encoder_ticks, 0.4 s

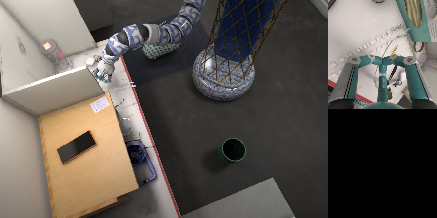R joints 41 13 -16 21 -36 -31 69, 811 -609 831, 35 -39 -85, -37 -89 25, 0, tips 0 -8 134, 6 4 133, -5 5 133. Torso joints 522. Camera 1192 -3 1821, -33 -19 -92, -41 91 -4
2518,2198,1861,2290,1640,1691,2836,0,0,-8,134,6,4,133,-5,5,133,522

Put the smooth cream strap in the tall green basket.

2383,2170,1860,2351,1588,1675,2737,0,0,-3,130,1,0,129,-1,1,129,522
